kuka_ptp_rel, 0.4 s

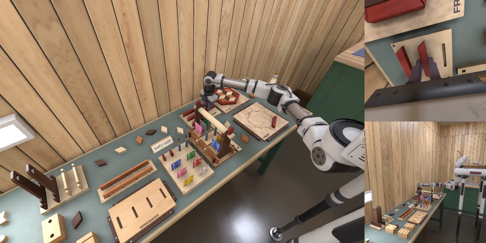R joints 35 85 -89 64 -96 89 119, 884 -36 37, 0 0 -100, -100 0 0, 19. Torso joints 675. Base. Camera 258 570 809, 58 -37 -72, -57 -82 -4

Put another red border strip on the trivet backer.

PTP_REL {A1 0.08, A2 0.61, A3 0.35, A4 0.23, A5 0.39, A6 0.59, A7 0.11}
GRIP(9.9)
